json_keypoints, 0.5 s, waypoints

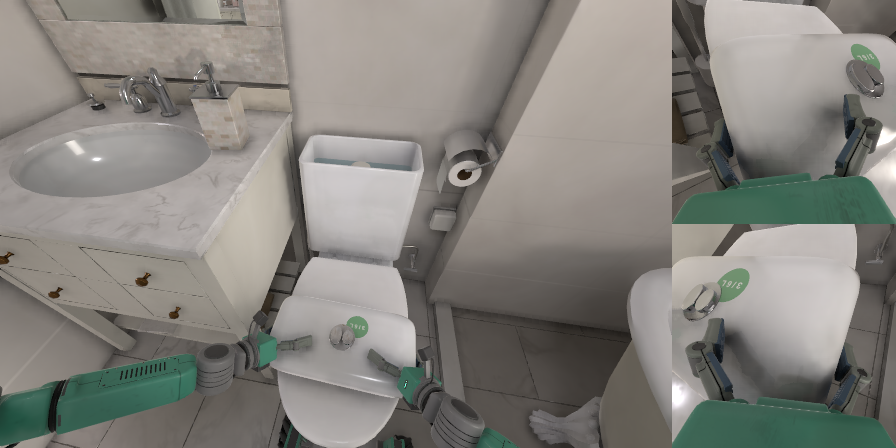R 378 -89 502, 69 47 -56, 22 -87 -45, 116. L 389 179 504, 66 -51 -55, -29 -85 45, 116. Base. Camera 123 15 1218, 69 12 -71, 17 -99 0
{"right": {"points": [295.6, -144.6, 568.8, 363.3, -29.9, 532.7, 393.2, -147.6, 471.4]}, "left": {"points": [310.6, 240.1, 570.1, 370.0, 120.9, 534.0, 408.9, 236.2, 473.4]}, "base": [0.0, 0.0, 0.000]}

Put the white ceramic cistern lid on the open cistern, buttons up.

{"right": {"points": [295.6, -133.5, 590.1, 359.9, -15.5, 559.0, 394.8, -129.9, 494.3]}, "left": {"points": [309.7, 223.5, 590.3, 365.6, 101.6, 558.9, 408.9, 212.9, 495.3]}, "base": [0.0, -0.2, 0.000]}
